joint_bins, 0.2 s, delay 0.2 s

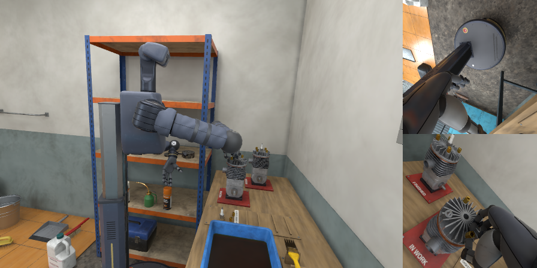R joints 74 6 -86 95 37 -95 91, 520 77 254, 0 0 -100, 100 -8 0, 7, tips 18 32 107, 19 63 108, 6 44 64, -10 43 57, -22 42 52. L joints -39 14 9 136 54 -102 136, 198 149 119, 26 -88 -40, 57 -20 80, 96, tips 15 12 123, 21 -106 124, 4 -106 125, -13 -107 122, -28 -104 102. Torso joints 827. Base. Camera 116 -969 602, 20 96 -18, 98 -19 5

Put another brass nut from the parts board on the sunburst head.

130 128 127 129 130 128 129 31 128 126 127 127 130 128 128 128 131 128 127 129 128 128 131 128 128 128 128 128 128 128 255 128 128 128 128 128 128 128 128 128 128 128 128 128 128 128 128 128 128 128
